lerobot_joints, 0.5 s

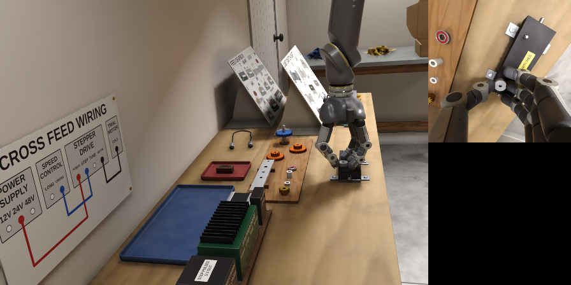R joints -4 38 -15 127 25 21 91, 466 -68 56, 0 0 -100, -69 -73 0, 20, tips 0 -21 176, 30 16 176, 0 23 179, -30 14 176. Torso joints 881. Base. Camera -36 990 520, 64 -70 -32, -76 -64 -11
{"j1.pos": -3.7, "j2.pos": 38.3, "j3.pos": -14.6, "j4.pos": 126.8, "j5.pos": 25.2, "j6.pos": 21.1, "j7.pos": 91.0, "grip.pos": 13, "thumb_x.pos": 0.0, "thumb_y.pos": -21.0, "thumb_z.pos": 175.6, "index_x.pos": 30.3, "index_y.pos": 15.6, "index_z.pos": 176.4, "middle_x.pos": 0.0, "middle_y.pos": 22.6, "middle_z.pos": 178.6, "ring_x.pos": -30.3, "ring_y.pos": 14.0, "ring_z.pos": 176.4, "t1.pos": 880.7, "forward.pos": 0.0, "left.pos": 0.0, "turn_left.pos": 0.0}

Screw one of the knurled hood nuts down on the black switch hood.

{"j1.pos": -17.3, "j2.pos": 42.0, "j3.pos": -29.6, "j4.pos": 126.8, "j5.pos": 45.6, "j6.pos": 28.1, "j7.pos": 133.3, "grip.pos": 4, "thumb_x.pos": 0.0, "thumb_y.pos": -10.9, "thumb_z.pos": 172.5, "index_x.pos": 30.3, "index_y.pos": 15.7, "index_z.pos": 176.3, "middle_x.pos": 0.0, "middle_y.pos": 13.1, "middle_z.pos": 175.7, "ring_x.pos": -30.3, "ring_y.pos": 13.9, "ring_z.pos": 176.4, "t1.pos": 881.4, "forward.pos": 0.0, "left.pos": 0.0, "turn_left.pos": 0.0}
